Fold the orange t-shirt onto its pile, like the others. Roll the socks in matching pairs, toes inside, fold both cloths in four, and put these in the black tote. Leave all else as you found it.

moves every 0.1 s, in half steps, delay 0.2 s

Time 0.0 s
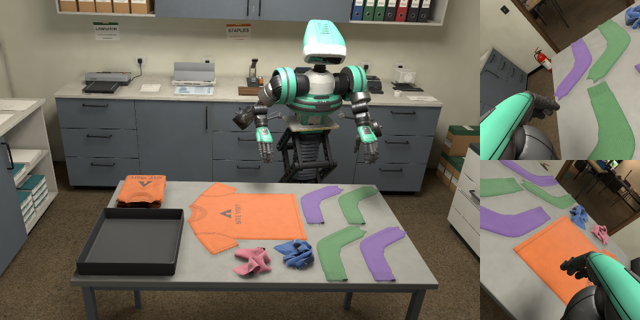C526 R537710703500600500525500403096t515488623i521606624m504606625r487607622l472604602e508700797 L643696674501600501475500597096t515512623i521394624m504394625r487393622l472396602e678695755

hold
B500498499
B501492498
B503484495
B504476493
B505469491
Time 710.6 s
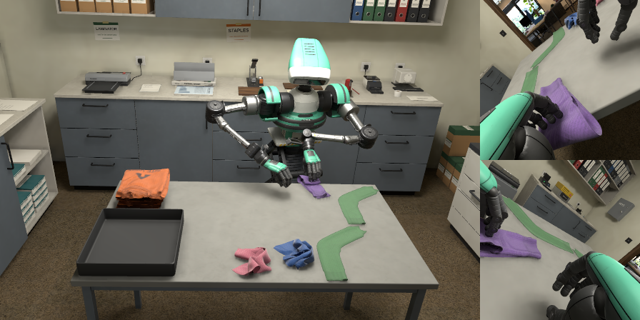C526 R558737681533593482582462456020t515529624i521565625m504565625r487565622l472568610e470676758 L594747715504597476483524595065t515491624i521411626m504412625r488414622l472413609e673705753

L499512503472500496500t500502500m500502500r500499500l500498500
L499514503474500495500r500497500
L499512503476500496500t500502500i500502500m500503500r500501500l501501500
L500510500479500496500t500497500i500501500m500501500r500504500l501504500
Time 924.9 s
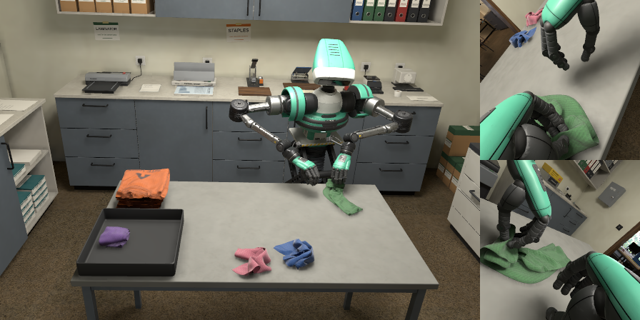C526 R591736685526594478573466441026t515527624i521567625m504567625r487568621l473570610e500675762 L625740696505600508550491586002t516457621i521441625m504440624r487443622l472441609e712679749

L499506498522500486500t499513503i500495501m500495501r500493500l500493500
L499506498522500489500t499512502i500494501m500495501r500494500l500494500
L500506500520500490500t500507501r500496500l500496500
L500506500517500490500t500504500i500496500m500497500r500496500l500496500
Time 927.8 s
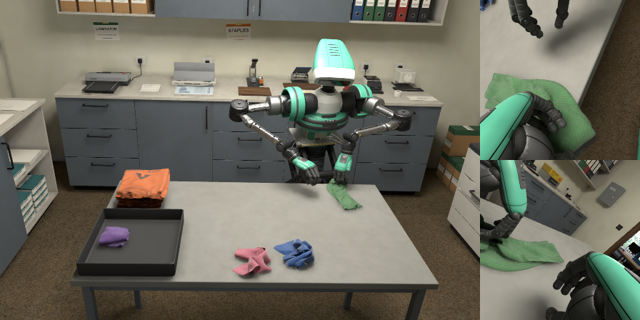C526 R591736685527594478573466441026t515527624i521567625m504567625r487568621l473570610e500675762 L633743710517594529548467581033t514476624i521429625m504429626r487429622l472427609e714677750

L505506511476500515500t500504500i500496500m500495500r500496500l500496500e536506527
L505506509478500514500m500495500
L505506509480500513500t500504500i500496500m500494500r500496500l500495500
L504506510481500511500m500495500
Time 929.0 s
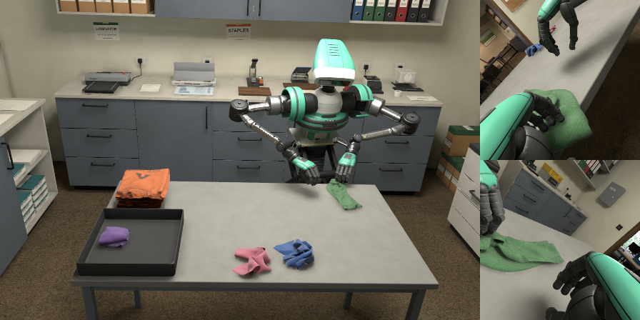C526 R591736685527594478573466441026t515527624i521567625m504567625r487568621l473570610e500675762 L635747714488597479549524583054t515487624i521420625m504416625r487419622l472417609e734691771

L503512501474500516500t500502500i500498500r500498500l501499500
L503512501474500516500e507540542
L500510500476500515500t500499500i500501500r500502500l500502500
L499508498481498511500t501494500i500504500m500501500r500506500l500506500
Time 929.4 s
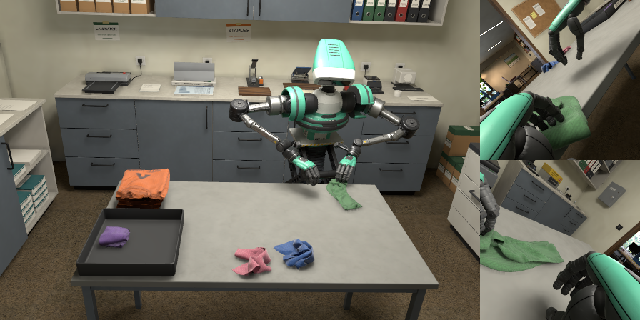C526 R591736685527594478573466441026t515527624i521567625m504567625r487568621l473570610e500675762 L635749714477589461546545577055t515488624i521419625m504417625r487418622l472416609e737701780

L500506496485498509500t500498500i500501500r500501500l500500499
L499504494484500508500t500497500i500503500m500505500r500502500l500502500
L499504494482500509500t500496500i500505500m500505500r500504500l500503500
L499502494483500510500m500505500
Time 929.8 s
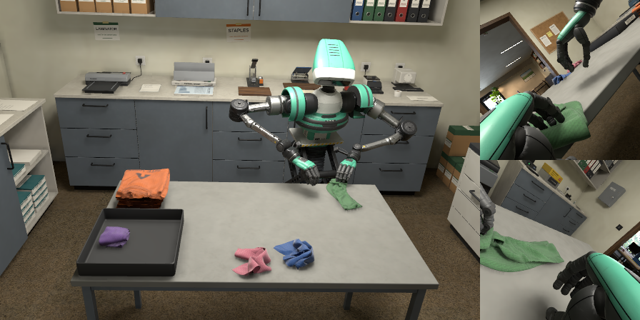C526 R591736685526594478573466441026t515527624i521567625m504567625r487568621l473570610e500675762 L634750713470580449541559569051t515485624i521421625m504418625r487421622l473419609e736707786

L498504497481500511500t500496500i500505500m500505500r500505500l500504500
L498504497480500513500t499500500i499500500m500502500l500503500
L498504497478500514500t500492499i500504499m500502499r500505499l500505500e488528519
L497504495476498515500t500501500i500501500m500501500r500502500l500501500
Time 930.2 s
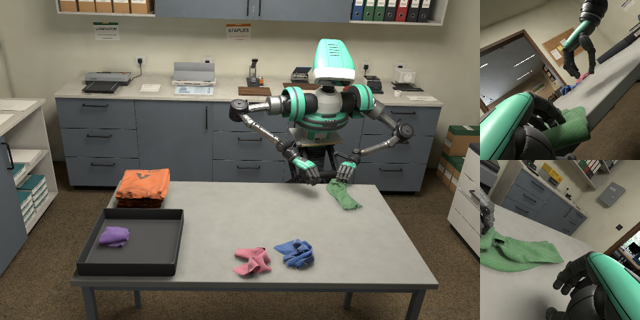C526 R591736685526594478573466441026t515527624i521567625m504567625r487568621l473570610e500675762 L634750712465572440537570562041t515481624i521426625m504424625r487425622l472423609e735712790

L498504497480500513500t500499500r500503500l500502500
L499502498488500507500t501489498i500506499m500504499r500503500l500503500
Lt500498500i500502500m500503500r500500499l500501500
Lt500494499i500503500r500503500l500503500
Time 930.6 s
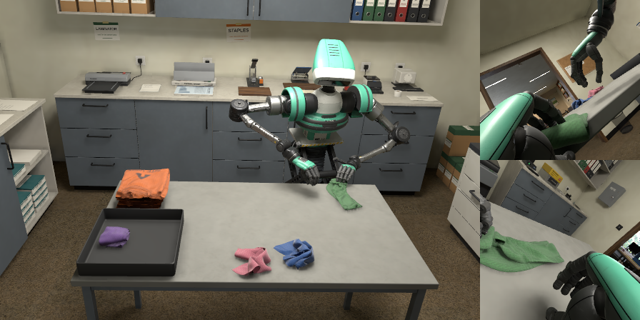C526 R591736685526594478573466441026t515527624i521567625m504567625r487568621l473570610e500675762 L633751711458558430529582550038t515479624i521427625m504425625r487429622l472426609e732717793

Lt499505501i500498501m500500501r500499500l500498500
Lm500501500r500499500
Lt500504501i500499500m500502500l500498500
hold
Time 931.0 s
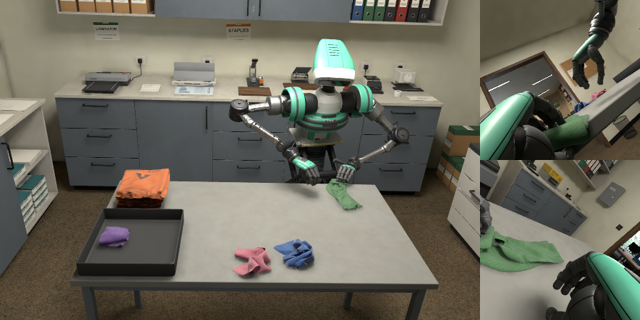C526 R591736685526594478573466441026t515527624i521567625m504567625r487568621l473570610e500675762 L633751710458556428528583548031t515474624i521430625m504428625r487430622l472428609e732718793

hold
L500498500502500499500t500497500i500503500m500504500r500503500l500503500
L501494502503500498500t500494500i500502500m500502500r500505500l500505500
L501494502503500498500t500498500i500501500m500502500r500502500l500502500
L500494500505500497500t500496500i500504500m500506500r500505500l500505500
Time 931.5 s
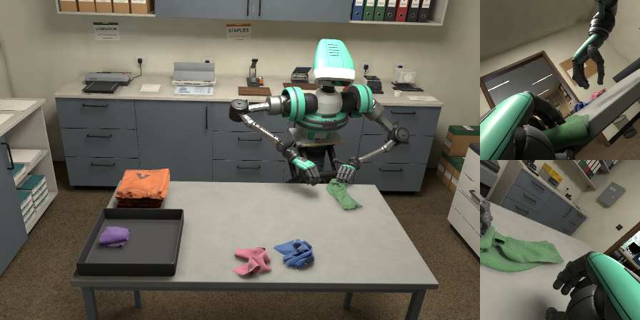C526 R591736685526594478573466441026t515527624i521567625m504567625r487568621l473570610e500675762 L633750711458557429528582549030t515476624i521431625m504430626r487430621l472428609e732718793

L500492500505500497500t500496500
L501492502505500497500i500504500
Lt500494499i500503500m500503499r500505500l500504500
Lt501484495i500508498m500506498r500505500l500505500
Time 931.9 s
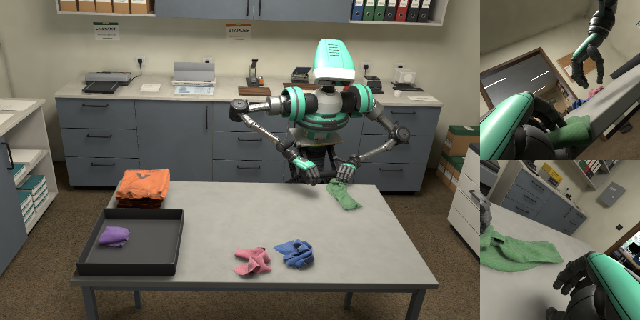C526 R591736685526594478573466441026t515527624i521567625m504567625r487568621l473570610e500675762 L633749711460560431530580552020t515470624i521435625m504435626r487436622l472434609e733716793

Lt502478492i499512496m500508497r500505500
Lt501486495i499508497m500506498l500503500
Lt501495499i500505499m500504499
Lr500502500
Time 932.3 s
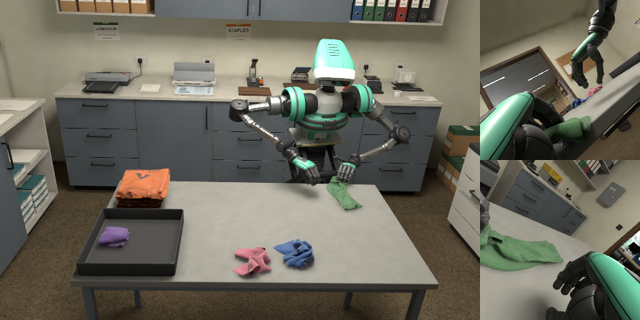C526 R591736685526594478573466441026t515527624i521567625m504567625r487568621l473570610e500675762 L633749711460561431531580552007t516461622i521439625m504438625r487441622l472440609e733716793

Lt502488496i500508498m500506498r500502500l500501500
Lt502484493i499511496m500507497r500503500l500502500
Lt502479490i499514495m501509497
Lt503478490i499515495
hold
Lm500510496r501503499l501501500
Lt503478489i500516494l501502500
Li500517494m500511496r500504499
Lt503477489
hold
Ll500501500
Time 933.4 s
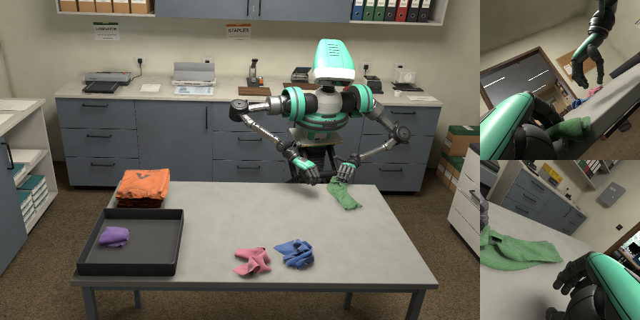C526 R591736685526594478573466441026t515527624i521567625m504567625r487568621l473570610e500675762 L633749711460560431531580552004t516459622i522440625m504440626r487443622l473443609e733716793

hold
L499500498502500499500
L500494496507498496500
L499486494515494493500
L496478493522490489500t503476489m501511496
L495472491525488487500i498517494
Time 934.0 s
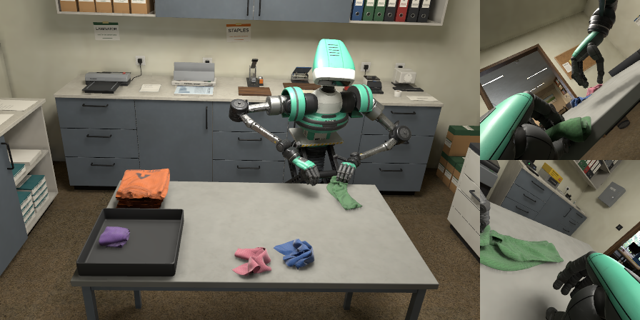C526 R591736685526594478573466441026t515527624i521567625m504567625r487568621l473570610e500675762 L633748710462563433532577555004t516459622i522440625m504440626r487444622l473444609e733716793

L495472491528490488500r501503500l500501500
L495476491529490487500t502475488i499518493m500511495
L495478489529490487500
L495480489528490488500r500502499l500501500
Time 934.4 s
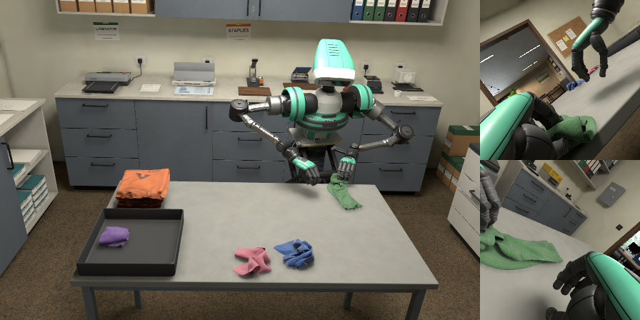C526 R591736685526594478573466441026t515527624i521567625m504567625r487568621l473570610e500675762 L633743709473578443533563571004t516459623i520440626m505441626r487446622l473445609e733711785

L495482489529490489500
L494484487531490490500t503474487r500502499
L495484484531490490500
L497484483530492491500e475466452
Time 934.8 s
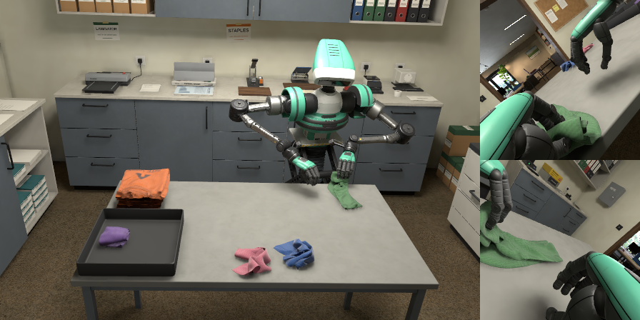C526 R591736685526594478573466441026t515527624i521567625m504567625r487568621l473570610e500675762 L632739706485591462531541586003t516460623i522441625m504442626r487446622l473446609e729704771

L498484485530492491500
L496486486530490491500
L495490484530490491500
L495492484530492491500
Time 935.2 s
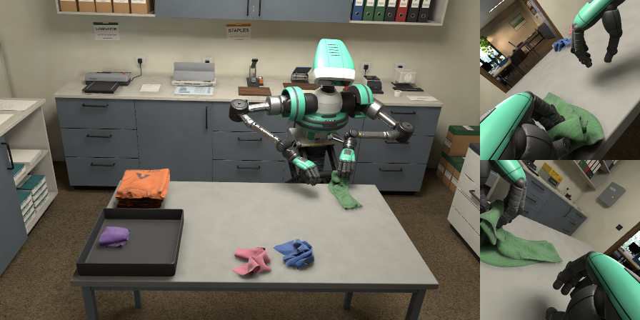C526 R591736685526594478573466441026t515527624i521567625m504567625r487568621l473570610e500675762 L632737704493598480528521594003t516460623i522441625m504442626r487447622l473446609e725699764

L497494483530492491500
L497496483530492491500
L497498483531492493500
L497502483532494495500
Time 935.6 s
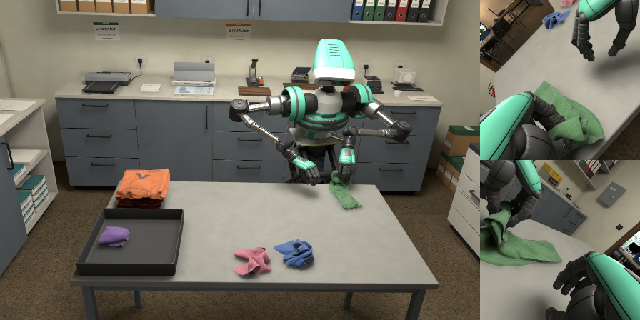C526 R591736685526594478573466441026t515527624i521567625m504567625r487568621l473570610e500675762 L631735701500600502522498598003t516460623i522442625m504442626r487447622l473446609e718695756

L497504483532494495500
L498504485530494496500
L498506485530494496500
L497508483529492494500
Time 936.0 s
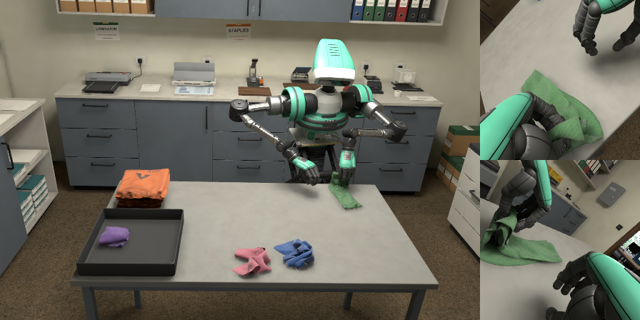C526 R591736685526594478573466441026t515527624i521567625m504567625r487568621l473570610e500675762 L631736698504596528516471594003t516460623i522442625m504442626r487447622l473446609e707692749

L498510485529492494500
L498512485530494496500
L499518487531494497500e452490483
L499522487528494497500
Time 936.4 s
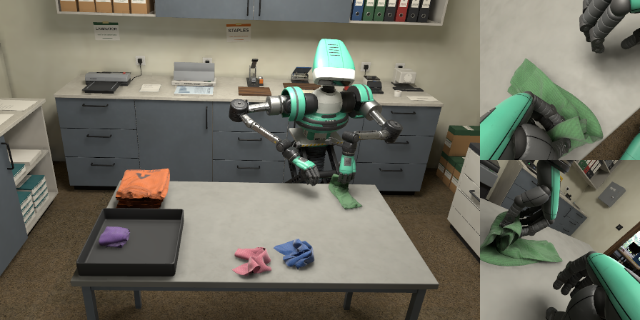C526 R591736685526594478573466441026t515527624i521567625m504567625r487568621l473570610e500675762 L630738696506588547510453587003t516460623i522442625m504442625r487447622l473446609e700692746

L499522491522496498500
L500516496515498498500
L501508497506498499500
hold
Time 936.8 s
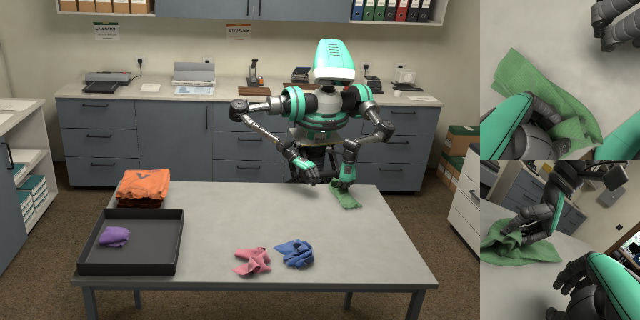C526 R591736685526594478573466441026t515527624i521567625m504567625r487568621l473570610e500675762 L630742694505576564506435576003t516460623i522442625m504442625r487447622l473446609e689691743

L500500500500500500500
hold
hold
L500498500496496500500t502474488
L502498499488494500500t501482492i498511496m500507497r500499500l500498500
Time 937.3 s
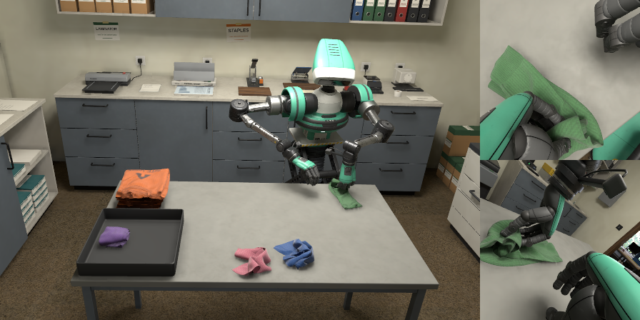C526 R591736685526594478573466441026t515527624i521567625m504567625r487568621l473570610e500675762 L630742694505576565506435576003t516460623i522442625m504442625r487447622l473446609e688691743

L501496497487494501500t500496499i498504499m500501499r500495500l500494500
L501496497487494501500t499505501i499499500m500498500r500493500l499492500
L501498497485496502500t499508501i500497500m500496500r500492500l500492500
L501500497482498502500t499506501i500498500m500498500r500497500l500496500
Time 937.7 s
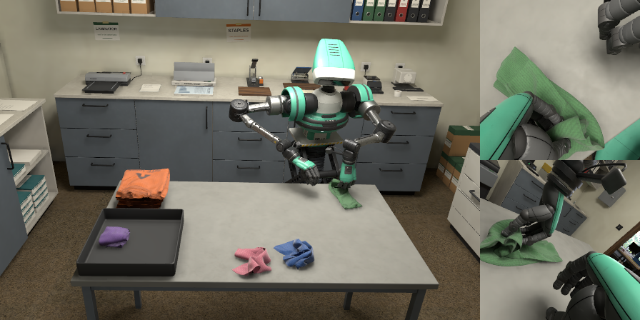C526 R591736685526594478573466441026t515527624i521567625m504567625r487568621l473570610e500675762 L630742694503580559503441580005t516462624i521441626m504442625r487444622l473442609e692691744

L502500499483500499500t499508500i500495500m500495500r500495500l500495500
L499500498484500500500t500505500i500498500m500498500r500498500l500498500
L501500497487500501500t500507500i500495500m500495500r500495500l500495500
L501500497487500501500t500501500i500498500m500498500r500497500l500497500
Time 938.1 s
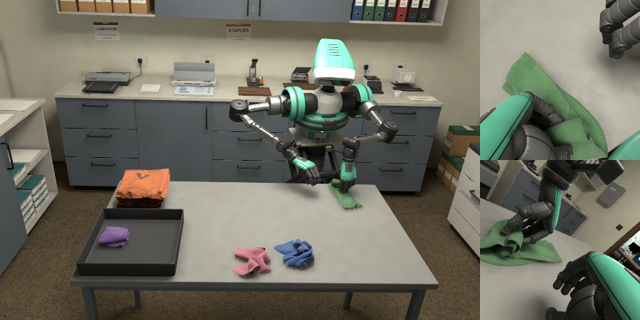C526 R591736685526594478573466441026t515527624i521567625m504567625r487568621l473570610e500675762 L630742693502587549502451587019t515471624i521437625m504437625r487437622l472435609e696692745

L501498497484500500500t500503500i500495500m500495500r500494500l500494500
L500498496481500500500t501500500i500498500m500497500r500497500l500497500
L500500496481500500500t500504500i500494500m500494500r500494500l500494500
L500500496484500500500t500501500i500498500m500498500r500499500l500498500
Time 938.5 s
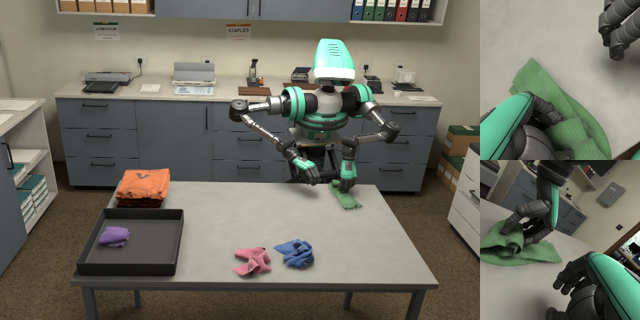C526 R591736685527594478573466441026t515527624i521567625m504567625r487568621l473570610e500675762 L630742691501592538503462592027t515475624i521433625m504433625r487432622l472430609e700692746

L500498496486500499500t500506500i500494500m500494500r500494500l500494500
L500498496487500501500
L499498498491500501500
L500500500
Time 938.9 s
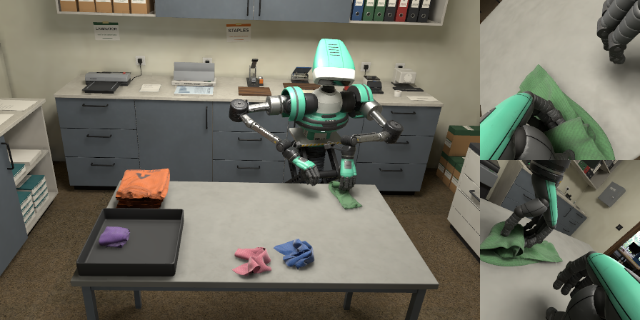C526 R591736685526594478573466441026t515527624i521567625m504567625r487568621l473570610e500675762 L630742690501596527503473596036t515479624i521428626m504427625r487427622l472424609e702693747

hold
hold
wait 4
L501496502488500500500m500501500r500501500l500501500
L500494504477500500500t500499500i500501500e524496509
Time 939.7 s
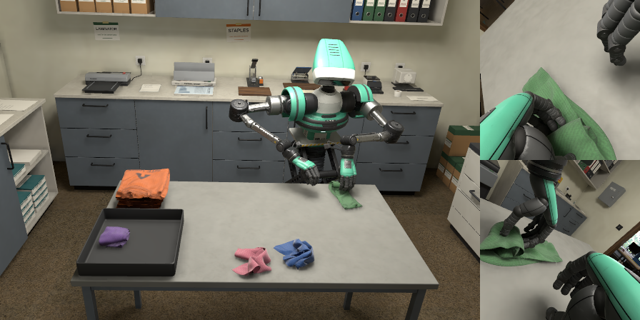C526 R591736685526594478573466441026t515527624i521567625m504567625r487568621l473570610e500675762 L630742689501597524503476597041t515481624i521425626m504425625r487424622l472422609e703693747

L501492506472500501500
L501492506472500501500
L501492506472498501500
L500494507471498502500t500501500i500499500
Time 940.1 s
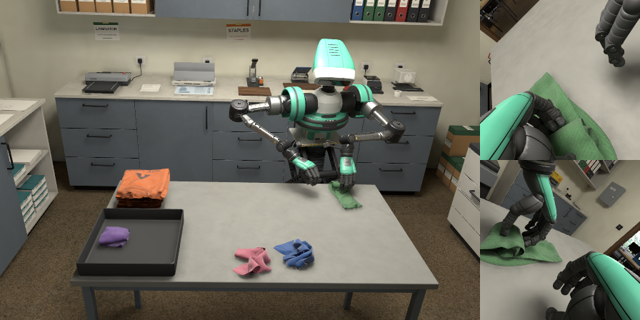C526 R591736685527594478573466441026t515527624i521567625m504567625r487568621l473570610e500675762 L630741690501599511503489599040t515481624i521426626m504426625r487425622l472423609e706693749

L499494506471500502500
L499494506472500501500m500499500r500499500l500499500
L501494506472500501500i500499500
L501494506472500501500t500501500i500498500m500498500r500498500l500498500e512504509
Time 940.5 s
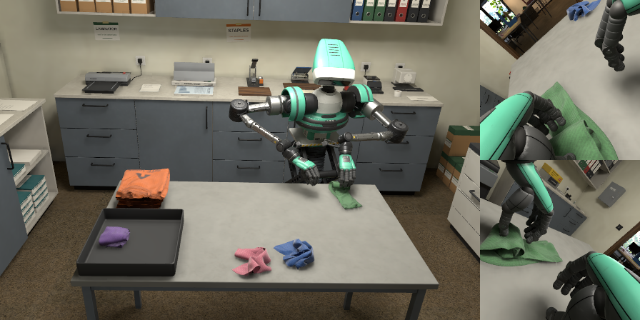C526 R591736685527594478573466441026t515527624i521567625m504567625r487568621l473570610e500675762 L630739690500599487502513599040t515481624i521425626m504426625r487425622l472423609e711695752

L500494504474500500500
L500494504474500500500t500502500i500498500m500498500r500498500l500498500
L500496504475500501500t500502500
L500496504477500500500t500499500i500501500m500501500r500503500l500502500
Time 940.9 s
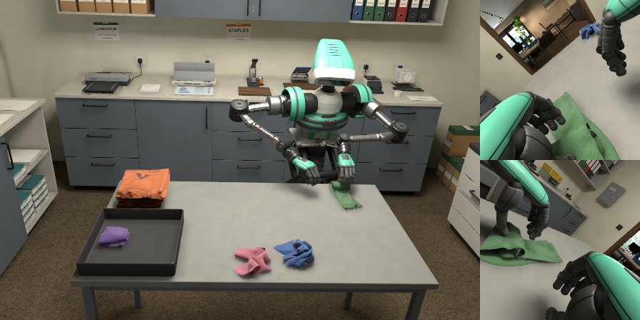C526 R591736685527594478573466441026t515527624i521567625m504567625r487568621l473570610e500675762 L630738690499594467502533594043t515482624i521424626m504424625r487423622l472421609e714696754

L500498507481500500500t501494499i500503499m500502499r500507500l500507500
L501500509484500500500t500497500i500502500m500503500r500503500l500501500
L499502510484500500500m500501500r500504500l500504500
L500502512484500500500t500492499i500505500m500503500l500503500
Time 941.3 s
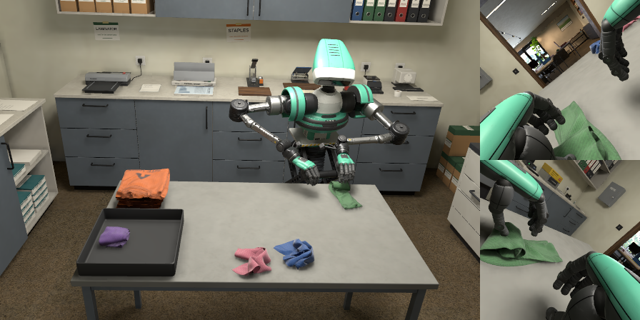C526 R591736685526594478573466441026t515527624i521567625m504567625r487568621l473570610e500675762 L630737691499589453502547588042t515481624i521424625m504424625r487426622l472424609e714698755

L500502512484500500500t500499500i500502500r500503500l500501500e502506503
L501502509484500500500t500497500i500505500m500505500r500503500l500503500e501504502
L500500504497500499500t500499501i500504500m500505500
L501500502516500500500t501495499m500501499r500503500l501504500
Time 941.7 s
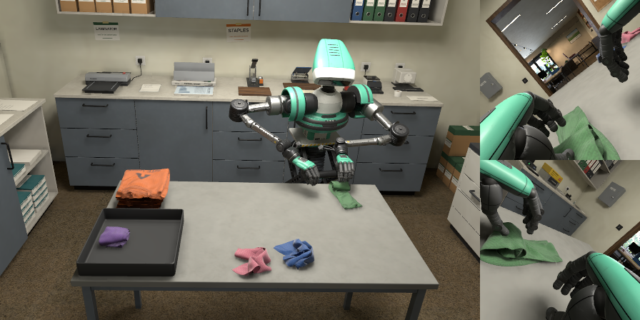C526 R591736685526594478573466441026t515527624i521567625m504567625r487568621l473570610e500675762 L630737693498582443502557582033t515475624i521428625m504427625r487430622l472427609e715701757

L500500500523500500500t501484496i500508498m500503499r500504500l501504500
L500502500525500499500t500501500i500501500m500500501r500502500l500502500
L499500498528500499500t500498500i500502500m500502500r500503500l500503500
L499500498528500499500t499506502i500499501m500501500r500499500l500500499
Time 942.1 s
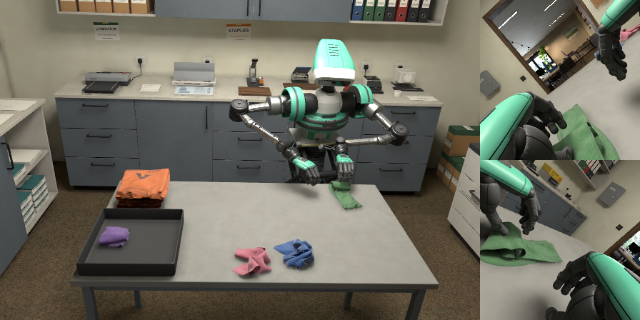C526 R591736685526594478573466441026t515527624i521567625m504567625r487568621l473570610e500675762 L630738694499587450502550587018t516466622i521435624m504432624r487434622l473431609e715699756

L499500498528500499500t500501501r500502500l500503500e494482490
L501500497528500499500t500495499i500503499m500502500r500503500l500503500
L501500497529500498500t500500501i500501500m500499500r500500499l500501500
L501504497531500500500t500502500i500499500m500501500r500497499l500497500
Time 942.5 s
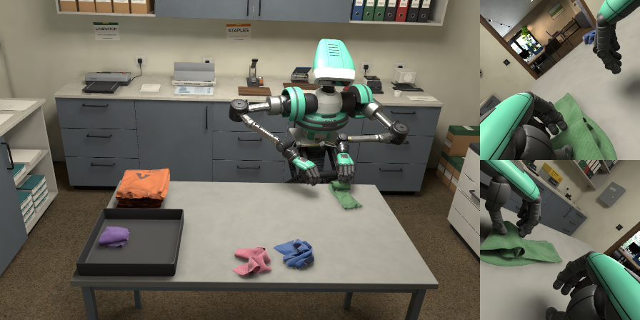C526 R591736685527594478573466441026t515527624i521567625m504567625r487568621l473570610e500675762 L630738694499594467502533594022t515471624i521434625m504433625r487435622l473433609e714697755

L501502497531500500500t500504501
L499500498529500498500t500503500
L499500498529500498500
L499504498531500500500t500502500i500498500m500498500r500498500l500498500e485488488
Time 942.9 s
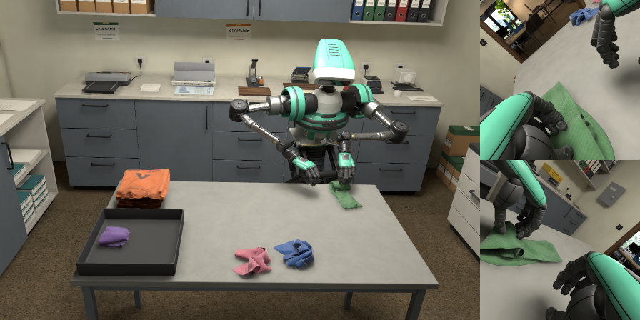C526 R591736685526594478573466441026t515527624i521567625m504567625r487568621l473570610e500675762 L630739694500600492502508600022t515471624i521434625m504434625r487434621l472432609e711694752

L501506497531500500500t500502500
L501506497528500499500t500503500i500497500m500497500r500497500l500497500
L499506498528500499500
L500508500526500500500t500503500i500497500m500497500r500497500l500497500
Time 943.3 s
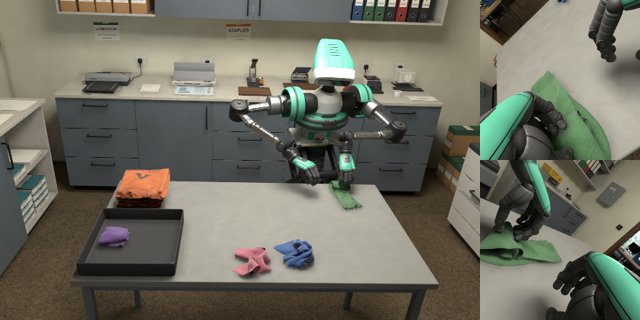C526 R591736685526594478573466441026t515527624i521567625m504567625r487568621l473570610e500675762 L630740694501599512502488599026t515473624i521433625m504432625r487432621l472430609e708693750

L500508500523500500500t500503500
L502508499521500499500l500498500
L502506499513500499500
L500502500
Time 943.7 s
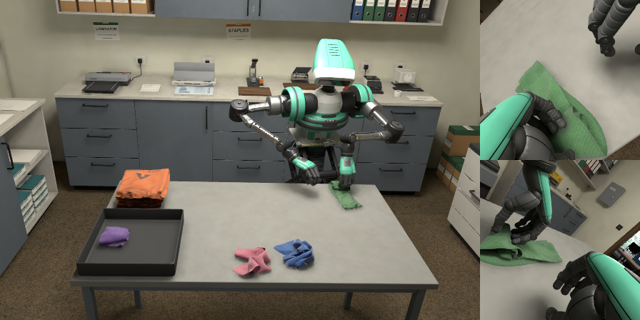C526 R591736685526594478573466441026t515527624i521567625m504567625r487568621l473570610e500675762 L630742695501595533502467594033t515477624i521430625m504429625r487429621l472427609e703693747

Li500499501m500499501
hold
hold
L502502511498500501500i500499500m501499501r500499500
L501502521t500501500i500498499l500499500
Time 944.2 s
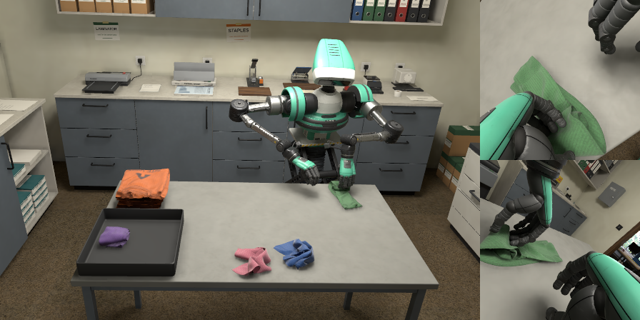C526 R591736685526594478573466441026t515527624i521567625m504567625r487568621l473570610e500675762 L630742695501593536502464593034t515478624i521429626m504429625r487429621l472426609e702693747

L500500526497500499500
L500500526497500499500i500498500m500499500r500499500l500499500
L501502525497500499500
L501502525t500501500m500498499l500499500
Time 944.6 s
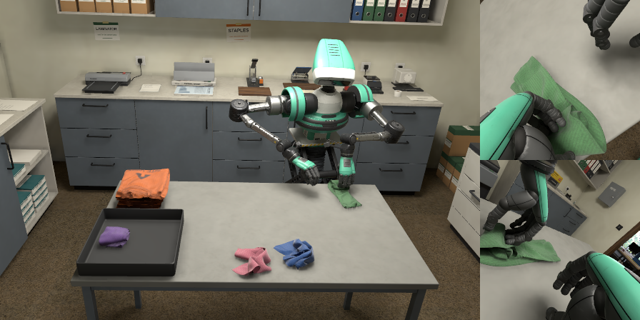C526 R591736685526594478573466441026t515527624i521567625m504567625r487568621l473570610e500675762 L630742699501594534502466594036t515478624i521427625m505428626r487428621l472426609e705694748

L501502525498500501500i500499500
L501502525498500501500m500498500r500499500l500499500e514498508
L500500526497500499500e513496506
L500500526497500499500t500501500i499499500l500499500
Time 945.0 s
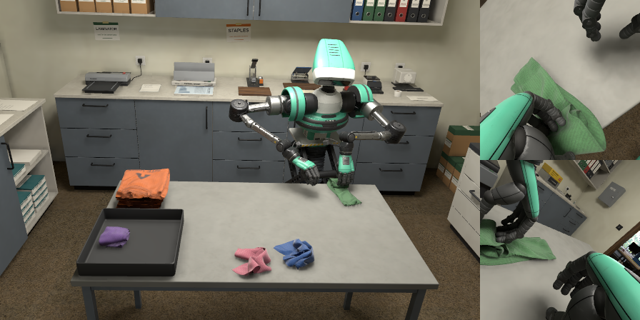C526 R591736685527594478573466441026t515527624i521567625m504567625r487568621l473570610e500675762 L630742704501594533502467594038t515479624i521426625m504427625r487427621l472425609e707695750

L501502525m499499500
L500502523497502499500t500503500i499497500m499497500r500498500l500498500
L500502519487500501500
L501504513477500500500t501503500i500496500m500496500r500497500l500497500
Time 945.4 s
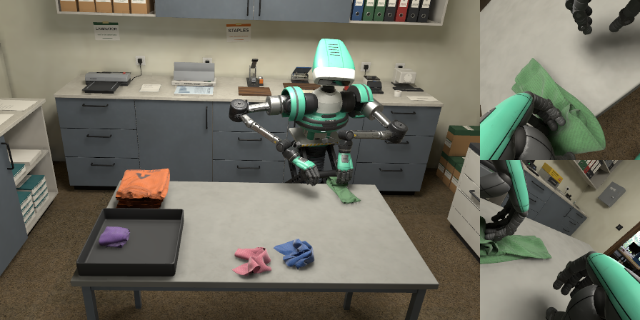C526 R591736685526594478573466441026t515527624i521567625m504567625r487568621l473570610e500675762 L630742709501595531502469595039t515480624i521426625m504426625r487426621l472424609e709694751

L501506513474500500500t501502500m500496500r500497500l500497500
L500506512475500501500t500503500i501496500m500495500r500496500l500496500
L499506510475500501500t500503500i501496500m500495500
L501506509477500500500t500504500i501496500r500497500l500497500
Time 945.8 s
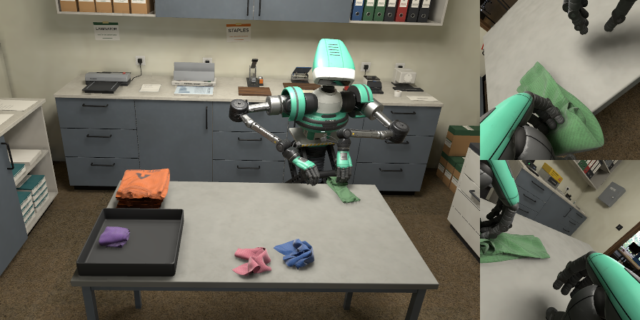C526 R591736685527594478573466441026t515527624i521567625m504567625r487568621l473570610e500675762 L631743712501599514503486599047t515483624i520421625m504421625r487422621l472420609e714696754

L499506510479500501500t500504500i500496500m501495500r500497500l500497500
L499508510481500500500t500504500i500496500r500497500l500497500e509502506
L501508509481500500500t500504500i500495500m501495500r500496500l501497500e508502505
L502508508482500502500m500496501l500497500
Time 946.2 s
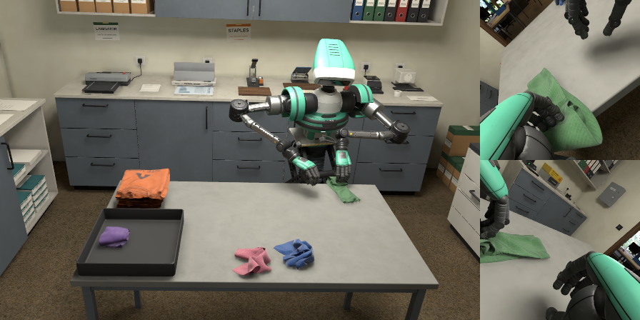C526 R591736685526594478573466441026t515527624i521567625m504567625r487568621l473570610e500675762 L630745713500600498503502600056t515487624i521416625m504416625r487418621l472416609e716697756

L501508506479500501500m500498501l500498500
L499510503475500501500
L499512503472500501500i500501500m500501500
L499512503472500501500t500501500
